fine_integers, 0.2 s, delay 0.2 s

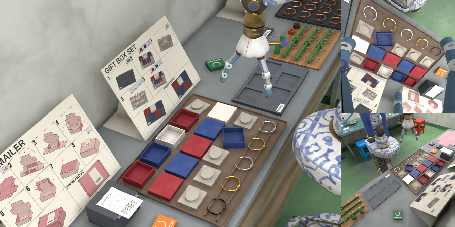R 366 103 325, 0 0 -100, 0 100 0, 142, tips 0 -82 147, 71 41 147, -71 41 147. Base. Camera -90 1216 1172, 43 -64 -63, -85 -52 -6
36615,10319,32538,0,31415,8,14210,0,-8182,14668,7068,4078,14675,-7068,4079,14675,0,0,0

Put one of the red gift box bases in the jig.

36632,10332,32530,0,31416,-2,14210,0,-8180,14669,7068,4078,14675,-7068,4079,14675,-1153,7674,112
